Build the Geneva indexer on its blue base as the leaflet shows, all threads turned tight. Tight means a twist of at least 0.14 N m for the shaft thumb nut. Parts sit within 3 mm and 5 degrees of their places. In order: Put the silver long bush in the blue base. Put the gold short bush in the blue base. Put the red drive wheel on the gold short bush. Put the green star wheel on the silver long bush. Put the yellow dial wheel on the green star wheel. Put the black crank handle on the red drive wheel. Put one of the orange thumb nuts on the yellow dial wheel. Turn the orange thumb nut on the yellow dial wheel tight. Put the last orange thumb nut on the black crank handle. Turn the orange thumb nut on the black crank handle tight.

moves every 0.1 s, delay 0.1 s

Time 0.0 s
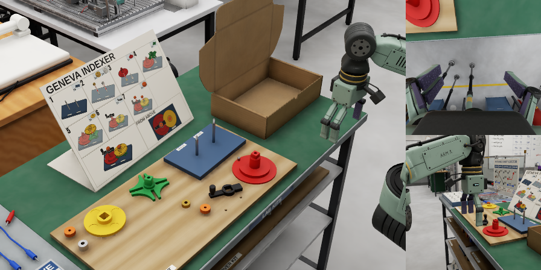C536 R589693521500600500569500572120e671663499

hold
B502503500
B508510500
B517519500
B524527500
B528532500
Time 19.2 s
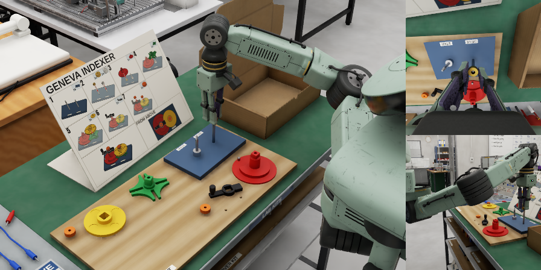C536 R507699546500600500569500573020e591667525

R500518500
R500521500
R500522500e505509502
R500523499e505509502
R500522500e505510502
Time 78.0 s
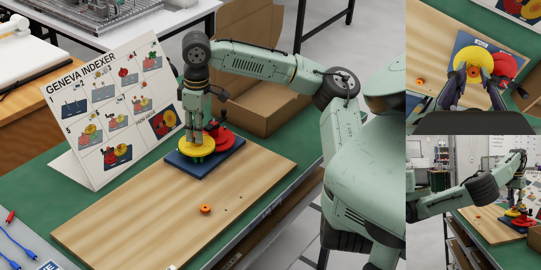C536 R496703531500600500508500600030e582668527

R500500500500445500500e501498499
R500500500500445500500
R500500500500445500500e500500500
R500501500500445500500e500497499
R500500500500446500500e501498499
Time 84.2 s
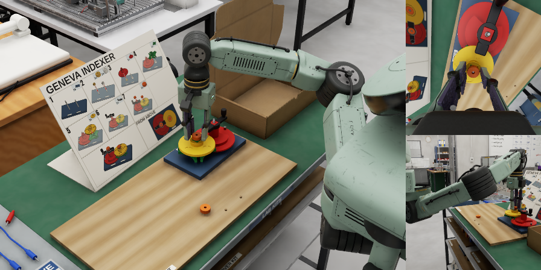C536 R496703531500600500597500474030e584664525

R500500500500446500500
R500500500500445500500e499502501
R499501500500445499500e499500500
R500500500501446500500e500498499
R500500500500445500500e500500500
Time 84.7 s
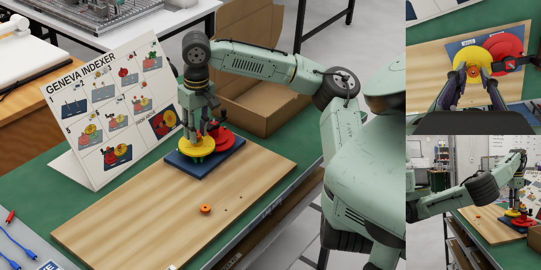C536 R496703531500600500572500569030e582668527

R501499500500445500500e499505502
R500500500500445500500e500499500
R500501500500445500500e500500500
R500500500500445500500e500497499
R500500500500445500500e500498499
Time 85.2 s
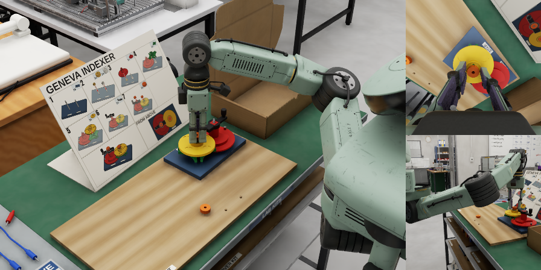C536 R496703531500600500478500597030e582669527

R500499500501446500500e499500500
R500500500500445500500e500497499
R500500500500445500500
R500500500500446500500e500502501
R500501500500445500500e500497499
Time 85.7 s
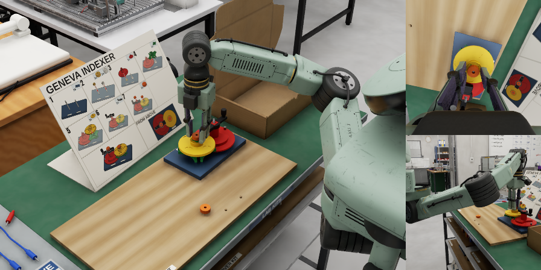C536 R496703531500600500402500521030e582669527

R500500500500445500500e500500500
R500500500500446500500e501498499
R500500500500445500500e499502501
R500499500500446500500e500501500
R500500500500449500500e501498499
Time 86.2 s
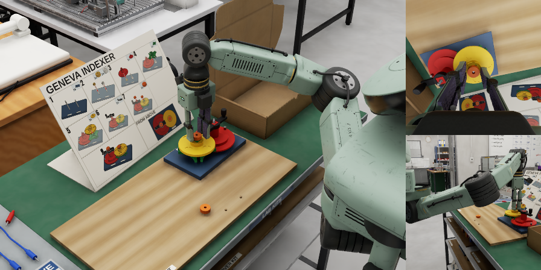C536 R496703531500600500425500434030e582669527

R500500500500469500500
R500500500500489500500
hold
R500500500500500500487
hold
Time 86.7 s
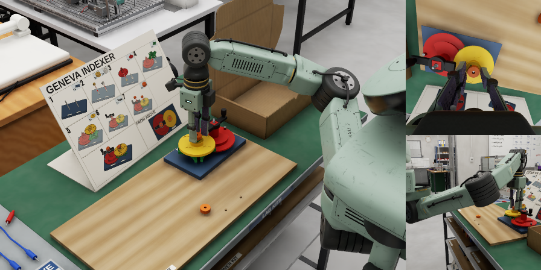C536 R496703531500600500455500411030e582669527

hold
hold
hold
hold
hold
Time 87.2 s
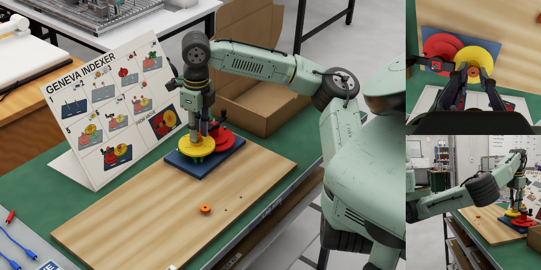C536 R496703531500600500455500411024e582669527

R500500500500500500504
hold
hold
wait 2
R500500500500523500500e503492497
R500500500500546500500
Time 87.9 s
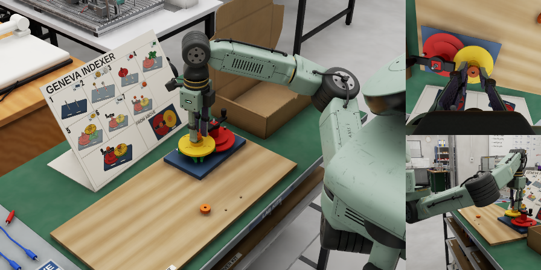C536 R496703531500600500452500412024e582667527

R501500500500555500500e505483493
R500500500500554500500
R500500500500554500500e503482492
R500500500500554500500e501493497
R500500500500554500500
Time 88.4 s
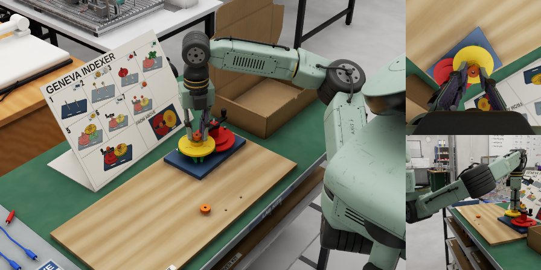C536 R496703531500600500400500495024e584660524

R500500500500555500500e500498499
R500500500500555500500e500498499
R500500500500554500500e500501500
R500500500500555500500e500500500
R500500500500555500500e499501501
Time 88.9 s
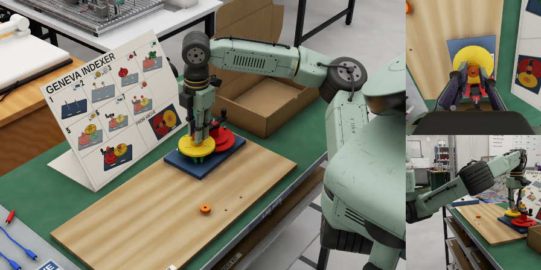C536 R496703531500600500436500577024e584660523

R500500500500556500500e500500500
R500500500500555500500e499502501
R500500500500554500500
R500500500500554500500e500501501
R499500500500555500500e500502501
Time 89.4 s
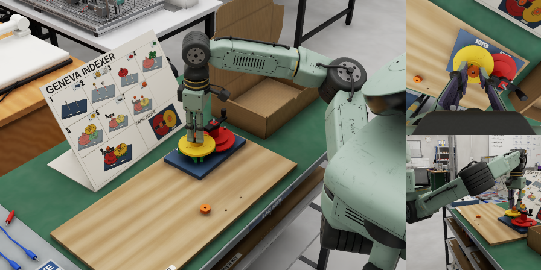C536 R496703531500600500533500595024e584659523

R499500500500555500500
R499500500500555500500e500499499
R500500500500556500500e500500500
R500500500500556500500e500502501
R500500500501556500500e500500500
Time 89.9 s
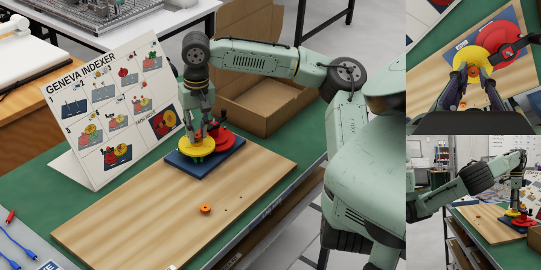C536 R496703531500600500599500510024e584659523

R500500501500554500500e500502501
R500500501500555500500e500500500
R500500501501554500500e500501500
R500500500501551500510
R500500501500532500506
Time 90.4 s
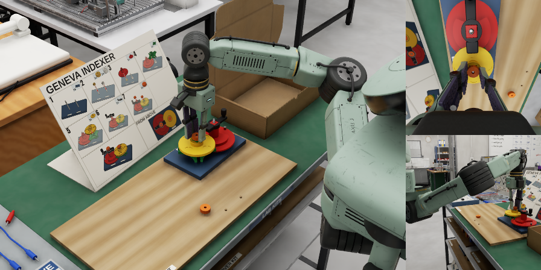C536 R496703531500600500568500427024e584660523

R500500501500512500500
hold
R500500499500496500500
R500500499500477500500
R500500500500457500500e498514507
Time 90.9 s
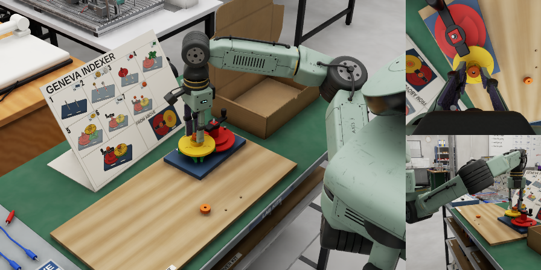C536 R496703531500600500546500411030e584659523

R500500500500447500500
R500500500500445500500e497516507
R500501500500446500500
R500501500500446500500e497514505
R500500500500445500500e499503501
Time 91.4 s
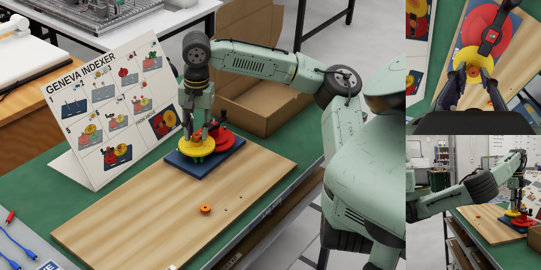C536 R496703531500600500599500484030e583667527

R500499500501444500500e499500500
R500499500501445500500e500497499
R500501500500445500500e500497499
R500500500500446499500e500500500
R500500500500446500500e500499500
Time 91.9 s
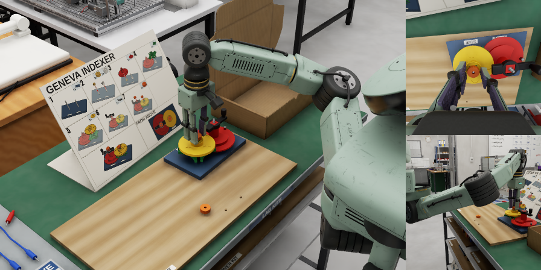C536 R496703531500600500564500577030e582668527

R500500500500445500500e499503501
R500500500500446500500e500501500
R499500500500445500500e499499500
R500500500500446500500e499499500
R500500500500446500500e501498499
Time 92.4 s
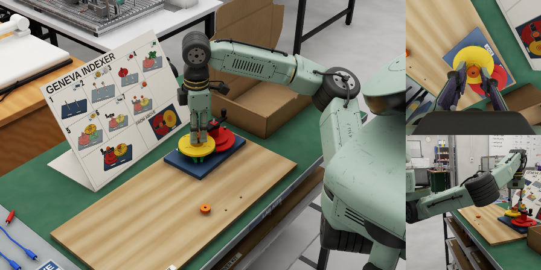C536 R496703531500600500459500591030e582668527

R500500500500445500500e500501500
R500500500500445500500e501498499
R500501500500445500500e500500500
R500500500501445500500e499505502
R500500500500446500500e500500500
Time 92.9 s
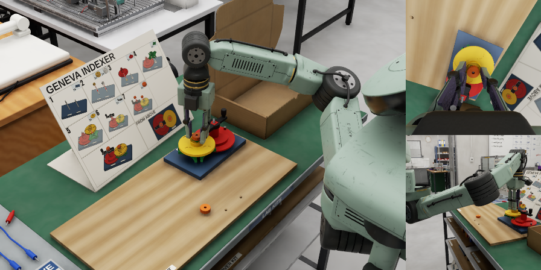C536 R496703531500600500402500521030e582668527

R500500500500446500500e500500500
R501499500500446500500e501497499
R500500500500445500500e500500500
R500500500500450500500
R500500500500468500500e497508503
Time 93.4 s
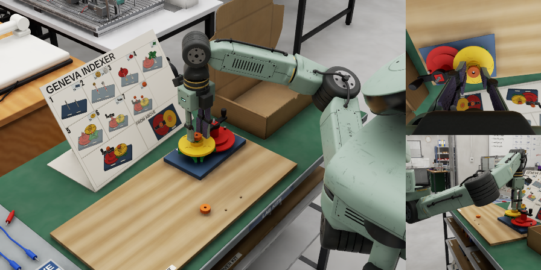C536 R496703531500600500432500427030e582668527

hold
hold
R500501500500500500487
hold
R500500500
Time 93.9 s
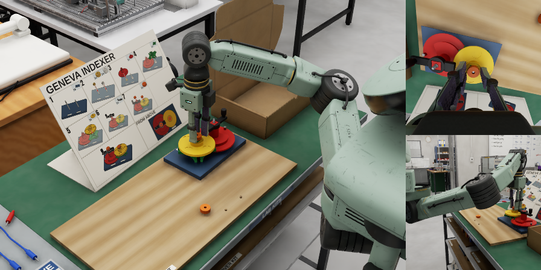C536 R496703531500600500455500411030e582671528

hold
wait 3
R500499500500500500504
hold
hold
hold
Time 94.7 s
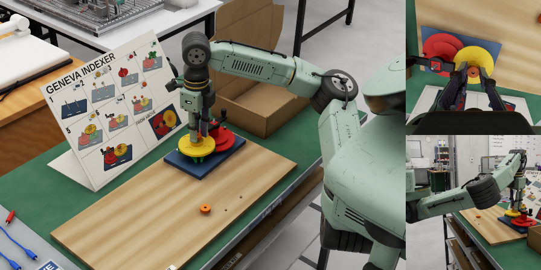C536 R496703531500600500455500411024e581671528

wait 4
R501498501
hold
hold
R501498500500522500500e502492497
R501498500500544500500
R501498500500551500500e504483494
R501498500500552500500
R501498500500553500500e503483493
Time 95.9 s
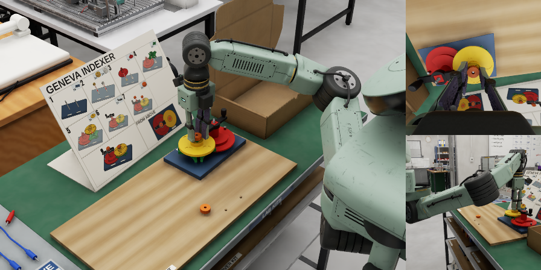C536 R496703531500600500412500452024e583665526

R501498500500552500500e503481491
R501498500500552500500
R501498500500552499500e500495498
R501498500500552499500
R501498500500553500500e499502501
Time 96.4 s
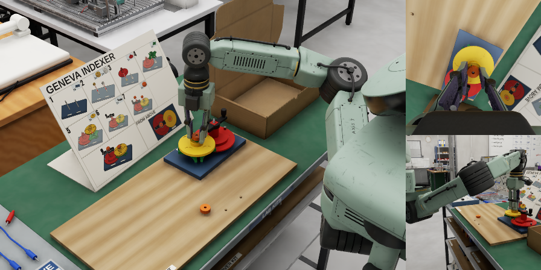C536 R496703531500600500407500536024e584660523

R501498500500552500500
R501498500500552500500e499501501
R501498500500551500500
R501498500500552500500e498499500
R500498500500552500500
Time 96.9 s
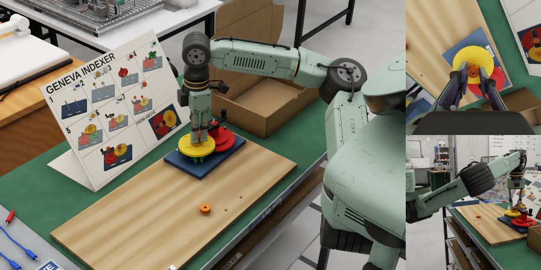C536 R496703531500600500477500597024e584660523

R500498500500552500500e499501500
R500499500500552500500e499502501
R500499500500551500500
R500498500500552500500e500499500
R500498500500552500500
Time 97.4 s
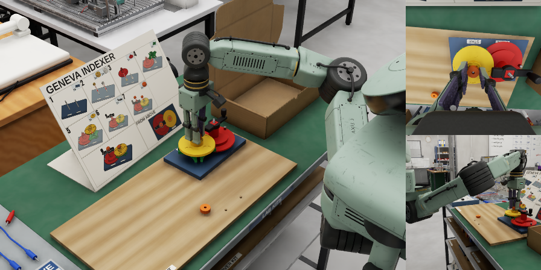C536 R496703531500600500567500574024e584659523

R500498500500548500500e500504502
R500499500500545500500
R500498500500538500500
R500499500501533501500e501503501
R500499500501527500500
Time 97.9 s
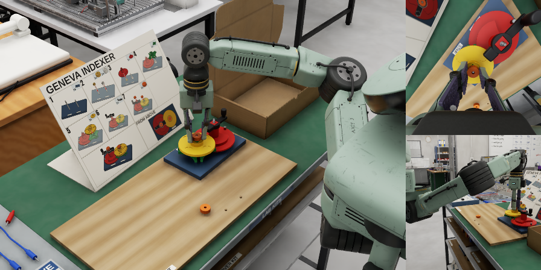C536 R496703531501600500600499497024e584659523

R500499501500521500500
R500499501500511500500
R501499501500504500500
R500499501500501500500
hold
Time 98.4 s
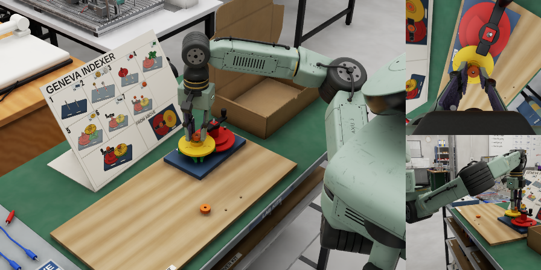C536 R496703531500600500595500467024e584660523

R500499500500502500500
R500499500500511500500
R500499500500519500500
R500499500500520500500e501501500
R500499501501519500500e500507503
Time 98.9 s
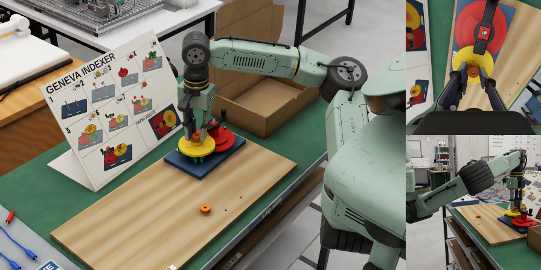C536 R496703531500600500589500454024e584659523

R500499501501516500500
R500500501500512500500
R500500500500507500500
hold
hold
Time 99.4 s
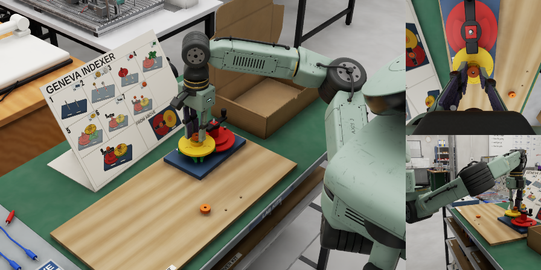C536 R496703531500600500574500433024e584660523

hold
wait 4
R500501500500500501510
R500501500500500501506
R500500500500500500500
hold
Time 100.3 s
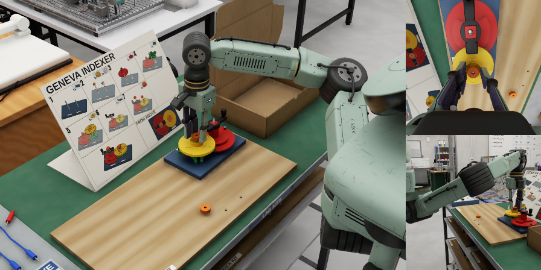C536 R496703531500600500574500433030e584660524

R500500500500487500500
R500500500500466500500
R500501500500450500500e496516507
R500500500500445500500
R500500500500445499500e495515506
